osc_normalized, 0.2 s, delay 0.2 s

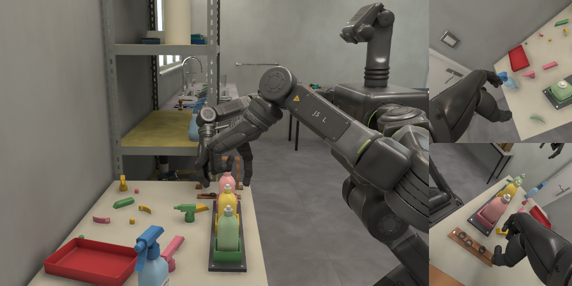R 477 -223 103, -1 2 -100, -13 99 2, 22, tips 17 21 106, 17 72 107, 6 43 74, -10 40 66, -22 39 60. L 429 327 292, 0 0 -100, -100 0 0, 68, tips 15 -5 124, 24 -88 125, 6 -89 125, -10 -40 66, -22 -39 59. Base. Camera 436 1033 564, 3 -96 -26, -100 -3 0

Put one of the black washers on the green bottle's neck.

[-0.001, -0.019, -0.071, 0.003, -0.004, 0.568, 0.55, 0.000, 0.000, 0.000, 0.000, 0.000, 0.000, 0.000, 0.000, 0.000, 0.000, 0.000, 0.000, 0.000, 0.000, 0.000, 0.002, 0.001, -0.001, 0.000, 0.000, 0.000, -0.42, 0.000, 0.000, 0.000, 0.000, 0.000, 0.000, 0.000, 0.000, 0.000, 0.000, 0.000, 0.000, 0.000, 0.000, 0.000, 0.000, 0.000, 0.000]
